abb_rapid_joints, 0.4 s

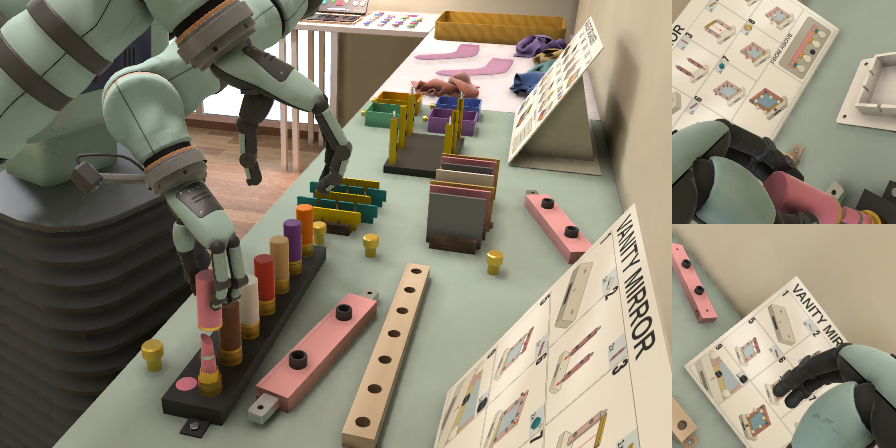R joints 66 46 -19 101 98 -118 62, 567 -183 301, 0 0 -100, 91 40 0, 49, tips 12 9 105, 20 70 106, 5 71 105. L joints 111 4 -94 80 88 -87 129, 460 -179 144, 0 0 -100, -100 7 0, 19, tips 13 -21 104, 21 -54 105, 5 -52 106. Torso joints 222. Base. Camera 889 -613 513, -48 76 -43, 84 54 1
T_ROB_R: MoveAbsJ [65.6,46.0,-19.2,101.4,97.9,-118.2,61.7], vmax, fine, tool0;
T_ROB_R: g_MoveTo 49.0;
T_ROB_R: Set_thumb [12.4,8.5,104.7];
T_ROB_R: Set_index [19.6,69.7,105.7];
T_ROB_R: Set_middle [5.3,70.5,105.2];
T_ROB_L: MoveAbsJ [110.8,4.2,-94.4,79.6,88.4,-86.7,129.0], vmax, fine, tool0;
T_ROB_L: g_MoveTo 18.9;
T_ROB_L: Set_thumb [13.4,-21.5,104.2];
T_ROB_L: Set_index [20.6,-53.7,104.9];
T_ROB_L: Set_middle [5.5,-52.2,105.7];
Set_torso [221.6];
Set_base [0.0,0.0,0.0];

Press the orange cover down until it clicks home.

T_ROB_R: MoveAbsJ [65.6,45.9,-19.1,101.4,97.8,-118.2,61.7], vmax, fine, tool0;
T_ROB_R: g_MoveTo 49.2;
T_ROB_R: Set_thumb [12.6,8.5,104.7];
T_ROB_R: Set_index [19.5,69.9,105.7];
T_ROB_R: Set_middle [5.4,70.9,104.9];
T_ROB_L: MoveAbsJ [110.7,2.8,-94.2,78.0,88.0,-86.5,128.9], vmax, fine, tool0;
T_ROB_L: g_MoveTo 4.4;
T_ROB_L: Set_thumb [13.6,-32.7,101.6];
T_ROB_L: Set_index [19.6,-48.4,103.3];
T_ROB_L: Set_middle [5.2,-46.9,103.6];
Set_base [0.0,0.2,0.0];
